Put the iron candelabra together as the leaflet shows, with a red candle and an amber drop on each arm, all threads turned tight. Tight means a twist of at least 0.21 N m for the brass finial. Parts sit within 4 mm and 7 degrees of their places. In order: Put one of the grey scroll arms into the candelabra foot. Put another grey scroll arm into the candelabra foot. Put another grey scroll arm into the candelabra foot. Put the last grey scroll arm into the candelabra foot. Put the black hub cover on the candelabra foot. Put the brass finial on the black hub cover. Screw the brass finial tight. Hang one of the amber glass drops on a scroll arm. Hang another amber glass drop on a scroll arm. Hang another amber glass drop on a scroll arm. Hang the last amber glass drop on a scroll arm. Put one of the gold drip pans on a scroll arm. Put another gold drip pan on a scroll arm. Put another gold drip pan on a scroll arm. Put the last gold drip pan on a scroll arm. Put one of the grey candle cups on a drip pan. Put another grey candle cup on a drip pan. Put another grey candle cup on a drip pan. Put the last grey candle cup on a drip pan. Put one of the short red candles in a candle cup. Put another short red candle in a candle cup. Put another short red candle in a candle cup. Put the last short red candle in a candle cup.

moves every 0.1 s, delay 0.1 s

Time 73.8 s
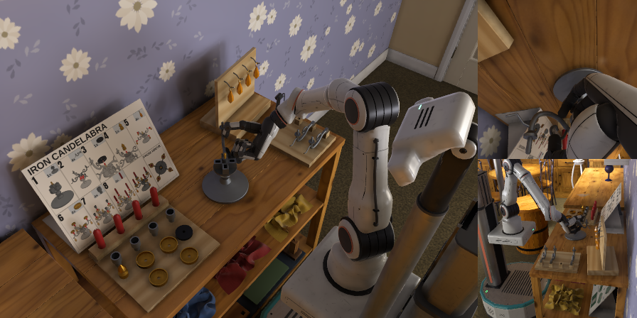C547 R490760509400505495506594467020t523539654i524597656m509564589r485561580l468559572e578662439

Rt501509497i502490496
Rt500504499i501495498
Rt500499500i500501500
hold
Rt500498500i500502500
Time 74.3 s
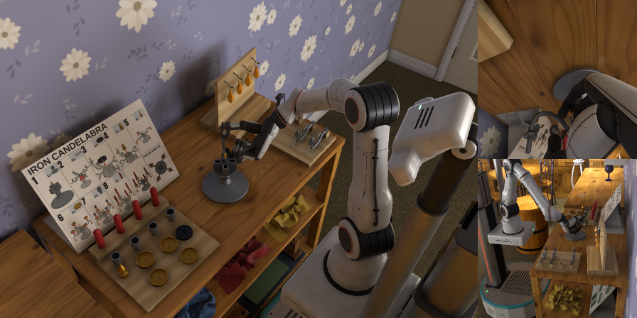C547 R490760509400505495506594467021t524539655i524598656m509564589r485561580l468559572e578662439

R500499499t500497500i500502500
Rt499495500i499504502
Rt499493504i498506506m500498507r500497504l501498505
Ri498504505m500497510r500498505l501498504
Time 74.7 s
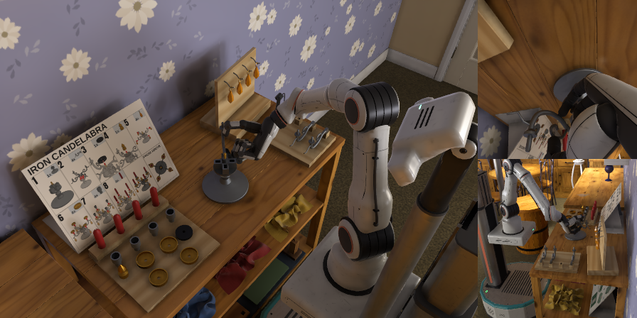C547 R490760509400505495506594467027t523535655i523602658m509564589r486561580l468559572e578662439

Ri500500501m500498511r500497509l501497508
Rm500500508r500500506l501499505
R508499500m500501505r500500505l501500504
R517499501i500500499m500500503r500500503l501500502
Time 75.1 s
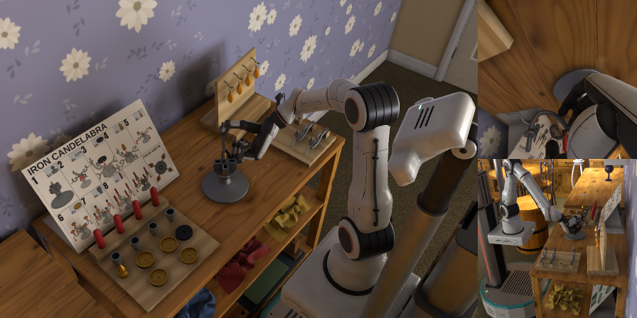C547 R490760509400505495506594467031t523530659i523603660m509562603r486558589l469556581e578662439

R522494502500500496500m500500502r500500503l500500502
R522488502500499491500r500500502l500500502
R516484502501499487500r500499502l501500502
R508485502501500486500
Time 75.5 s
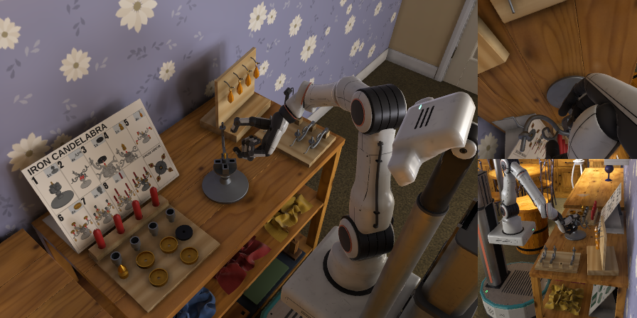C547 R499757510401514495514593467031t522530659i522603660m509562605r486558592l469556583e580660435

R503489501501500490500r500499501l501499501
hold
hold
hold
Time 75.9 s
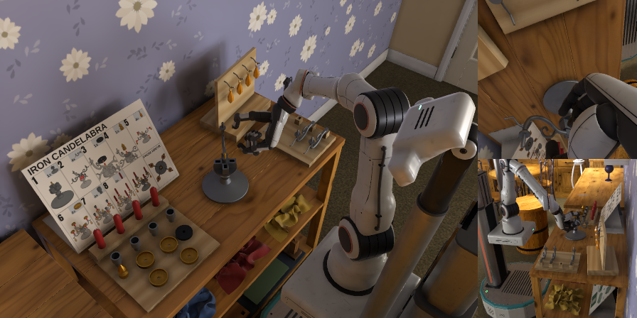C547 R501755510403525495525591468031t522530659i522603660m509562605r486557594l470555585e581659431

hold
Rt500498502i500503504m500500502
Rt501489511i501515514m499502522
Rt502473517i504530517m498527554
Rt500464514i510536511m499560565
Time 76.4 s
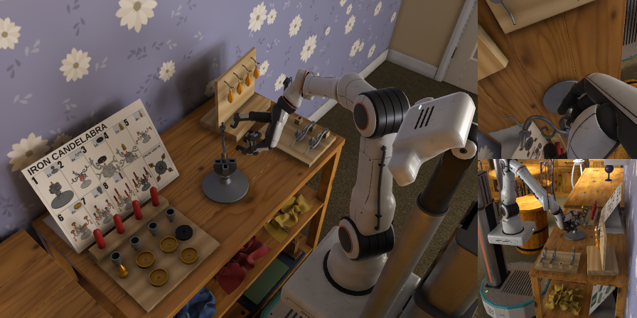C547 R501755510403525495525591468038t523526663i522610667m509561613r486557594l470555585e581659431

Rt499468504i508526502m501572543
Rt499483499i506511499m502551514
Rt499493498i503502499m501530500
Ri502503499m501515500
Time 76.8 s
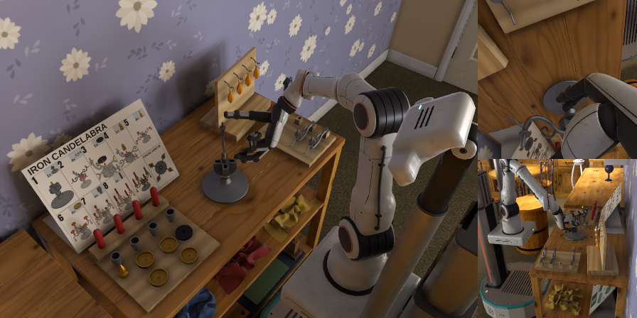C547 R501755510403525495525591468132t523486676i532646678m508635678r486557594l470555585e581659431

Rt499499500
Rm500502500
hold
R501498500t500508502i500498500m500497500
R505491501500501498500t500513501i500493500m500492500
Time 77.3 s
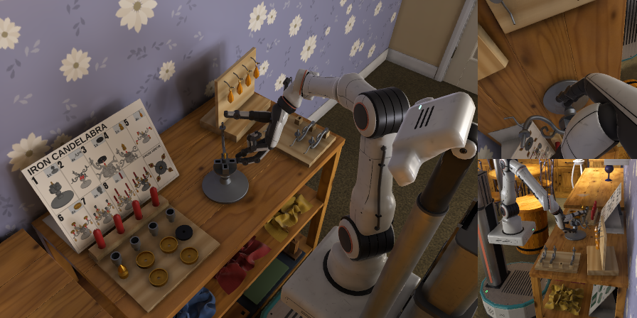C547 R501755510403525495525591468136t522484675i533646678m509649678r486557594l470555585e581659431

R511484504501502494500t500515501i500491500m500488500
R524482509502505488500t500511500m500488500
R536483514503507481500t500511500i500492499m500488500
R545487518503509475500t500512500i500490499m500488500
